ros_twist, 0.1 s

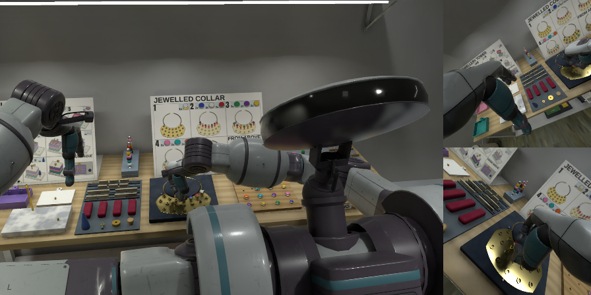R 729 217 37, 7 2 -100, 96 25 7, 0, tips 24 43 134, 27 69 136, 9 55 80. L 603 495 251, 0 0 -100, -100 0 0, 119, tips 21 14 152, 30 -130 154, 6 -130 154. Base. Camera -352 283 795, 87 -17 -47, -18 -98 2

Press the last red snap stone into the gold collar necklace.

right_twist: {linear: {x: 0.004, y: 0.001, z: -0.015}, angular: {x: 0.00, y: 0.04, z: -0.04}}
right_gripper: {position: 0.000}
right_thumb: {thumb_x: 0.000, thumb_y: 0.000, thumb_z: 0.000}
right_index: {index_x: 0.000, index_y: 0.000, index_z: 0.000}
right_middle: {middle_x: 0.000, middle_y: 0.000, middle_z: 0.000}
left_twist: {linear: {x: 0.000, y: 0.000, z: 0.000}, angular: {x: 0.00, y: 0.00, z: 0.00}}
left_gripper: {position: 0.119}
left_thumb: {thumb_x: 0.000, thumb_y: 0.000, thumb_z: 0.000}
left_index: {index_x: 0.000, index_y: 0.000, index_z: 0.000}
left_middle: {middle_x: 0.000, middle_y: 0.000, middle_z: 0.000}
cmd_vel: {linear: {x: 0.000, y: 0.000}, angular: {z: 0.00}}
